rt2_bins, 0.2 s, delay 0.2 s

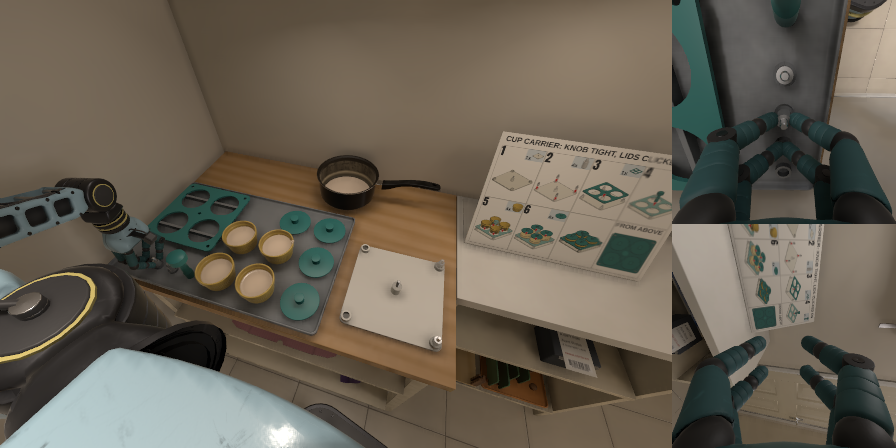R 471 -374 630, 98 8 -20, 20 2 98, 36, tips 19 -26 131, 19 26 131, -19 26 131, -19 -26 131. L 183 647 452, 0 0 -100, -97 -25 0, 9, tips 19 12 130, 19 -13 130, -19 -6 130, -19 4 130. Base. Head 32 49. Camera 117 42 1013, 56 34 -75, 52 -85 0

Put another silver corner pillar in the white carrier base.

0 128 128 128 128 128 128 174 128 128 128 128 128 128 128 128 128 128 128 128 128 128 139 128 128 128 255 128 128 128 128 128 128 128 128 128 128 128 128 128 128 128 128 128
